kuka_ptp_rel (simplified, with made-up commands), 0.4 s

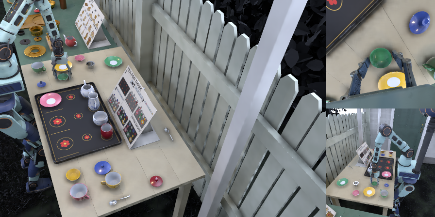R joints -30 44 -4 128 22 8 -63, 352 154 27, 0 0 -100, -93 38 0, 81. Torso joints 401. Base. Camera 126 -1606 1443, 36 61 -70, 90 -44 9

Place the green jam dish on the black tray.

GRIP(61.3)
